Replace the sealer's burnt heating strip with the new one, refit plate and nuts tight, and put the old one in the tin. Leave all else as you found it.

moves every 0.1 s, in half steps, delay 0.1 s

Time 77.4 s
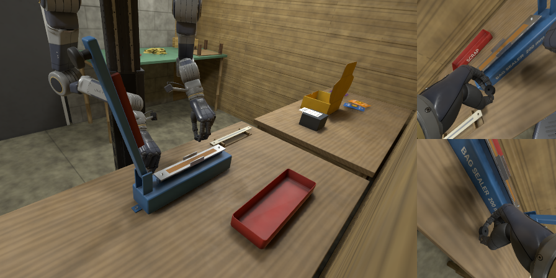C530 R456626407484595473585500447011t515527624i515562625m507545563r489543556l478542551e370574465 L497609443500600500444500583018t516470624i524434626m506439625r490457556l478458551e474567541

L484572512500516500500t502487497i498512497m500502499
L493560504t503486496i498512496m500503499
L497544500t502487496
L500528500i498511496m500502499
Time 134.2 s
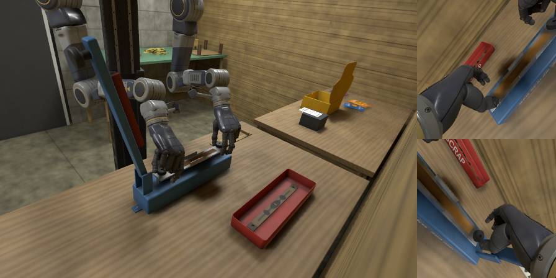C530 R477605380482595474582500443033t510514624i515578625m507544574r490540566l478539560e401575446 L518604422500600500457500590049t524485625i524422625m506421625r490460566l479461560e470577509

R526498516t508500500e520494503 L531500504t489501500
R531498506t508504500 L528500492t488495500
R526498495t506508500 L520500484t490491499
R517500483t503510500 L508498476t495489499
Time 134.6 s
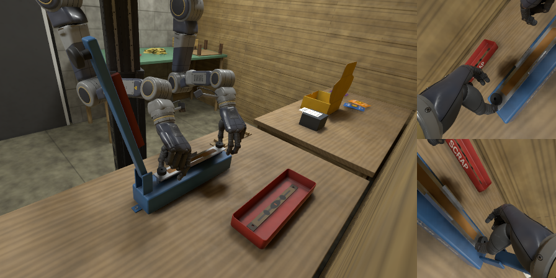C530 R483604382482595475582501443039t519507624i515578625m507544574r490540566l478539560e405574447 L524605422500600500457500590055t510492624i524422625m506421625r490460566l479461560e473577507

R506500475t500512500 L494498476t499490499
R495498472t497512500 L484498480t503493500
R485498476t493510500 L475498485t505494500
R477498478t491505500 L470498492t508496501
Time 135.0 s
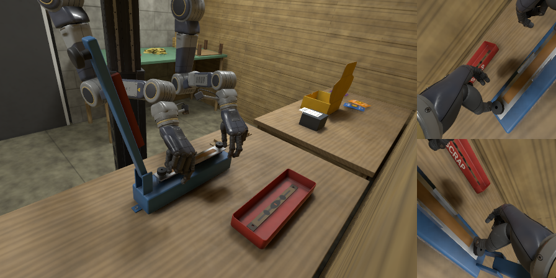C530 R484605378482595475582500443027t525519624i515578625m507544574r490540566l478539560e407574446 L524605418500600500457500590046t506483623i524422625m506421625r490460566l479461560e476577506

R471500487t489499500 L469498502t509500501
R468500495t489494501 L471500511t510504501
R472502508t491490501 L477502519t509509502
R478502518t495488501 L488502525t506512502
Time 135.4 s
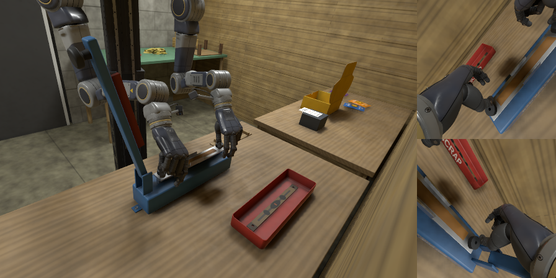C530 R479604376482595474582500443021t511525624i515578625m507544574r490540566l478539560e404575446 L518604418500600500458500591039t518475623i524422625m506421625r490460566l479461560e473577508

R490500524t499488501 L502502528t502513501
R502500526t502490500 L514502526t498511501
R514500523t504494500 L522502518t495509500
R519500520t505498500 L529500511t492506500
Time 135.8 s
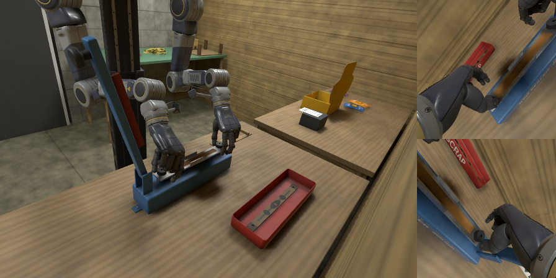C530 R477605380482595474582500443035t509511624i515578625m507544574r490540566l478539560e401575447 L519604423500600500457500590050t524486625i524422625m506421625r490460566l479461560e470577509

R522498512t506501500 L530500502t490502500
R524498502t507505501 L526500492t489496500
R523498492t507508501 L519500485t491491500
R519498485t506513501 L510498479t495487499
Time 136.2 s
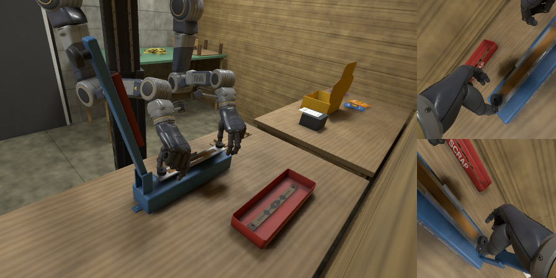C530 R482605382482595475582501443043t514503624i515578625m507544574r490540566l478539560e404575447 L524605423500600500457500590060t513496624i524422625m506421625r490460566l479461560e472577508

R515488483t503516500 L503488480t499487499
R509476489t499518499 L503474489t503487499
R480476499t494516499 L484476512t504491500
R440488513t495505499 L457488541t504500501
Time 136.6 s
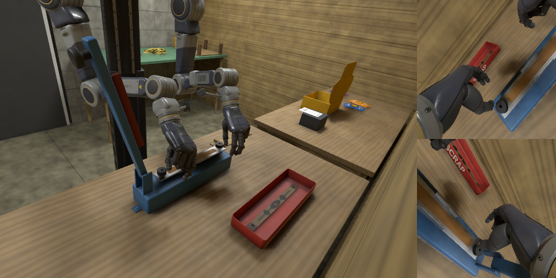C530 R483601380482595475582500443025t518521624i515578625m507544574r490540566l478539560e406574446 L524601420500600500457500590044t512481623i524422625m506421625r490460566l479461560e475577506

R442506517t497496500 L457506541t503503501
R470522509t498493501 L478520521t502504501
R493524501t499493501 L497522503
hold
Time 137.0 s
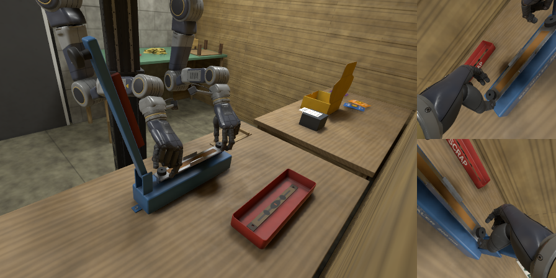C530 R475604383482595474582500443029t515517624i515578625m507544574r490540566l478539560e399576448 L518604426500600500457500590047t514484624i524422625m506421625r490460566l479461560e468576511

Rt500499500
hold
R497498503
hold
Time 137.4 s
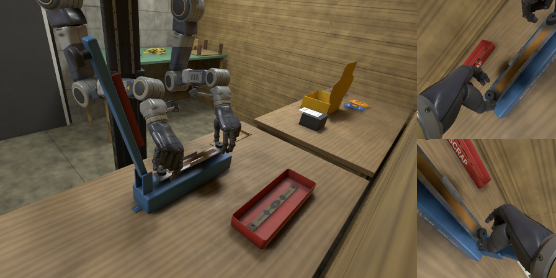C530 R476605382482595474582500443031t515515624i515578625m507544574r490540566l478539560e399576448 L519605426500600500457500590049t515485625i524422625m506421625r490460566l479461560e468576511

hold
hold
R516498502 L513500493
R530498502 L526498486
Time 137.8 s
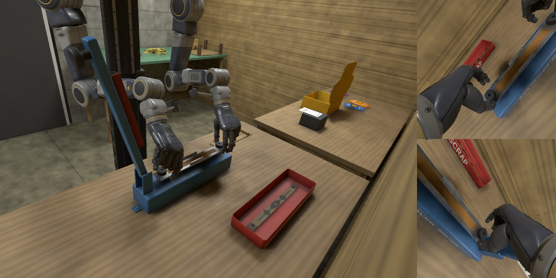C530 R477605382482595475582500443033t514513624i515578625m507544574r490540566l478539560e400575448 L520605425500600500457500590051t516487625i524422625m506421625r490460566l479461560e469576510

R532498502 L529498484
R530498496t502506500 L523500484t499493499
R524498488t502510500 L513500479t500489499
R515498481t501514500 L502498476t502488499
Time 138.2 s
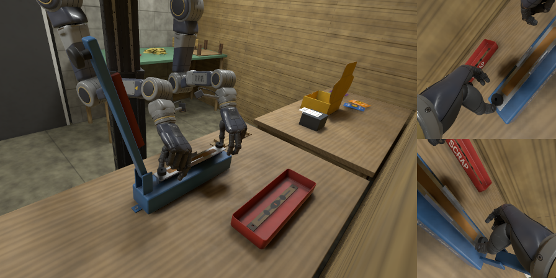C530 R482605382482595475582501443041t517506624i515578625m507544574r490540566l478539560e404574447 L524605423500600500457500590055t512491624i524422625m506421625r490460566l479461560e473577507

R502500473t498516499 L489498474t504489499
R491502470t495516499 L479498478t506491500
R480502470t491514499 L471500484t507494500
R472500477t489505499 L466500493t508499501
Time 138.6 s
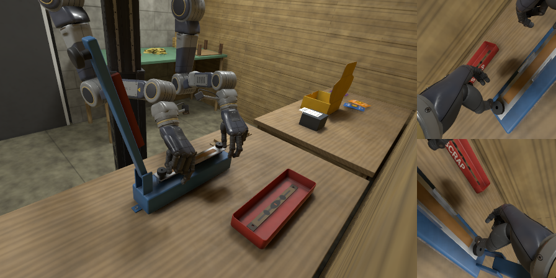C530 R484605378482595475582501443024t521522624i515578625m507544574r490540566l478539560e407574445 L524605418500600500457500590041t511478623i524422625m506421625r490460566l479461560e476577506

R469500491t492499500 L469500505t507504501
R474498505t497494501 L474500516t505507501
R481498515t501492501 L487498521t501507501
R488498520t503492501 L498500524t499507501
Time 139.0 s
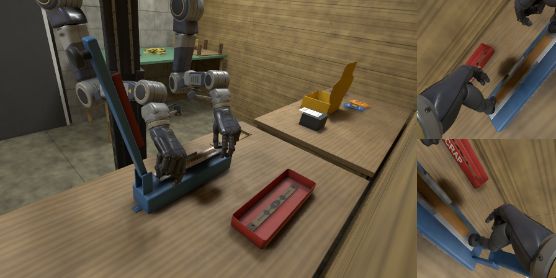C530 R478605376482595474582500443024t511522624i515578625m507544574r490540566l478539560e403575446 L518605420500600500457500590044t520481624i524422625m506421625r490460566l479461560e472577508

R495502524t504491501 L509500521t497505500
R505502526t505492501 L516500520t495506500
R514500526t507494500 L524500516t492506500
R521498522t508498500 L531500512t489504500
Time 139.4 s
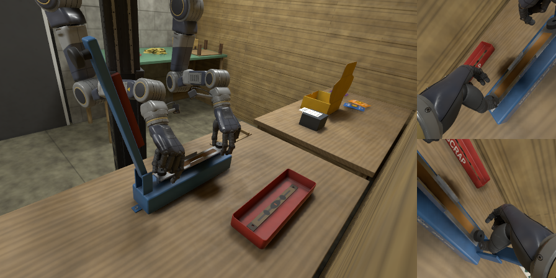C530 R477605380482595474582500443034t511512624i515578625m507544574r490540566l478539560e401575447 L519605422500600500457500590049t524485624i524422625m506421625r490460566l479461560e470576509

R529498513 L534500501t488500500
R530498502t506505500 L529500489t487494500
R523498489t504508500 L516500479t492490500
R515500481t502510500 L503498475t496489500
